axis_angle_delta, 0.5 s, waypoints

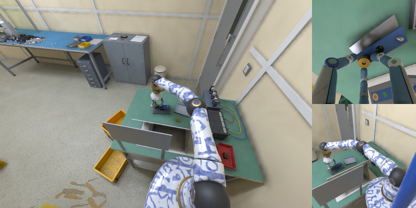R 608 283 70, 0 0 -100, -85 -53 0, 38, tips 0 -27 147, 23 13 146, -23 13 146. Base. Head 11 49. Camera 17 167 766, 65 13 -75, 20 -98 0

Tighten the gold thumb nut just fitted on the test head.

position: 0.0 0.1 0.3; rotation: 0.00 0.00 -1.00 10.9; gripper: 1.1; thumb: 0.0 0.9 0.0; index: -0.7 -0.4 0.0; middle: 0.7 -0.4 0.0
base: 0.0 0.0 0.0
